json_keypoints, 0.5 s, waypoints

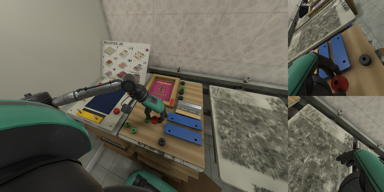R 447 -328 957, 1 -2 -100, 100 -1 1, 96, tips 15 -12 123, 21 106 124, 4 106 125, -13 107 122, -28 104 102. L 353 165 878, 0 0 -100, -31 95 0, 30, tips 15 -24 125, 24 -69 126, 6 -69 125, -10 -40 59, -21 -40 54. Base. Head 30 38. Camera 119 71 1286, 60 38 -71, 49 -87 -5
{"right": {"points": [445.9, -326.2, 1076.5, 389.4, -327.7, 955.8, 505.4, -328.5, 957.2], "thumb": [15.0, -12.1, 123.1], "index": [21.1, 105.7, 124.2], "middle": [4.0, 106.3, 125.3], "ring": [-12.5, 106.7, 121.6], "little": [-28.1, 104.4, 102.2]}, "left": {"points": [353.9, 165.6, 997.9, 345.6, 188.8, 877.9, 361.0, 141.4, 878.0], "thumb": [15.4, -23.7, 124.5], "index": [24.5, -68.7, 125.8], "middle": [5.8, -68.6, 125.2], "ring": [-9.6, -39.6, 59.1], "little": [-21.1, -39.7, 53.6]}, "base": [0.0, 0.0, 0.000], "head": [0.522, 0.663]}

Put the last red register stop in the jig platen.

{"right": {"points": [446.1, -326.0, 1076.4, 389.6, -327.5, 955.8, 505.5, -328.4, 957.2], "thumb": [14.9, -12.0, 123.1]}, "left": {"points": [370.0, 252.9, 1034.2, 362.0, 267.4, 914.1, 374.7, 234.5, 914.4], "thumb": [16.8, -41.2, 119.6], "index": [23.1, -59.4, 123.7], "middle": [5.5, -59.5, 122.3], "ring": [-10.5, -41.3, 56.9], "little": [-21.2, -41.0, 51.7]}, "base": [0.1, 0.1, 0.000]}
